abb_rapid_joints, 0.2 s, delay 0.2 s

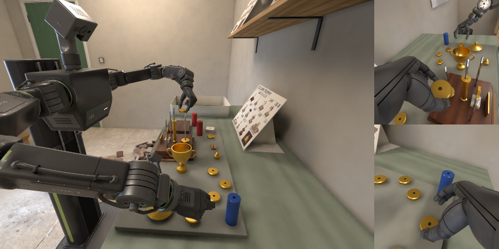R joints 98 73 -116 87 123 -30 3, 560 -366 74, 0 50 -87, 100 -1 0, 58, tips 12 4 104, 20 74 106, 6 74 105, -9 34 56, -18 33 50. L joints 100 50 -97 100 123 -50 5, 498 84 199, -35 -35 -87, -70 71 0, 23, tips 13 -15 105, 12 -63 105, 5 -38 53, -9 -36 47, -18 -35 43. Torso joints 672. Base. Camera 567 -709 440, -6 93 -37, 100 6 0
T_ROB_R: MoveAbsJ [97.9,73.4,-116.5,87.4,123.0,-30.1,3.4], vmax, fine, tool0;
T_ROB_R: g_MoveTo 57.5;
T_ROB_R: Set_thumb [12.4,4.2,104.4];
T_ROB_R: Set_index [19.5,74.2,105.5];
T_ROB_R: Set_middle [5.6,74.4,105.1];
T_ROB_R: Set_ring [-8.7,33.5,55.5];
T_ROB_R: Set_little [-18.2,33.1,49.6];
T_ROB_L: MoveAbsJ [99.9,50.0,-96.9,100.5,122.8,-50.2,5.0], vmax, fine, tool0;
T_ROB_L: g_MoveTo 23.2;
T_ROB_L: Set_thumb [12.5,-14.7,104.6];
T_ROB_L: Set_index [12.1,-63.0,105.2];
T_ROB_L: Set_middle [5.4,-38.0,53.2];
T_ROB_L: Set_ring [-8.8,-36.3,47.1];
T_ROB_L: Set_little [-18.4,-35.0,43.1];
Set_torso [672.0];
Set_base [0.0,0.0,0.0];

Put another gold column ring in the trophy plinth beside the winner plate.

T_ROB_R: MoveAbsJ [98.0,73.4,-116.5,87.3,122.8,-30.1,3.6], vmax, fine, tool0;
T_ROB_R: g_MoveTo 57.3;
T_ROB_R: Set_thumb [12.5,4.4,104.4];
T_ROB_R: Set_index [19.5,74.4,105.5];
T_ROB_R: Set_middle [5.6,74.6,105.1];
T_ROB_R: Set_ring [-8.8,33.6,55.5];
T_ROB_R: Set_little [-17.4,33.1,48.9];
T_ROB_L: MoveAbsJ [105.7,55.8,-99.0,114.7,120.2,-47.7,14.9], vmax, fine, tool0;
T_ROB_L: g_MoveTo 8.2;
T_ROB_L: Set_thumb [13.5,-25.9,102.8];
T_ROB_L: Set_index [13.9,-51.8,103.3];
T_ROB_L: Set_middle [5.4,-37.9,53.6];
T_ROB_L: Set_ring [-8.5,-36.2,47.3];
T_ROB_L: Set_little [-18.0,-35.1,43.8];
Set_base [0.1,-0.1,0.0];
